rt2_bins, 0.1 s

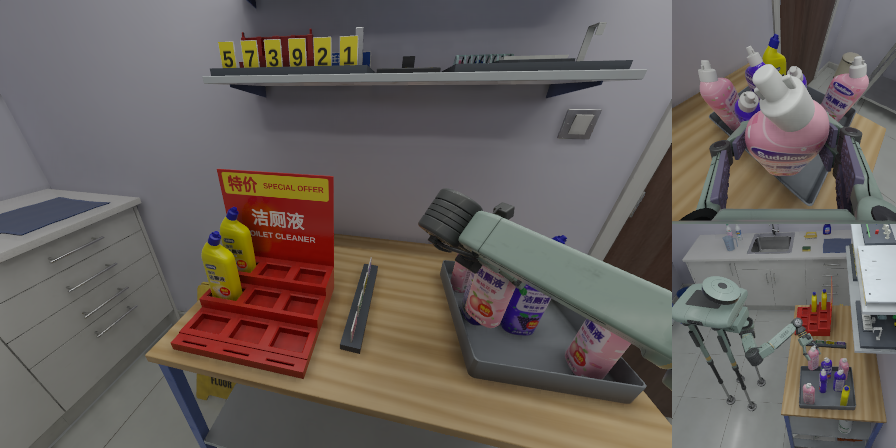R 769 -126 239, 59 -53 -61, -67 -74 0, 76. Base. Camera 241 34 557, 83 33 -46, 37 -93 0

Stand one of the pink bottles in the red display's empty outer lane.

0 128 147 133 128 129 132 128 128 128 128
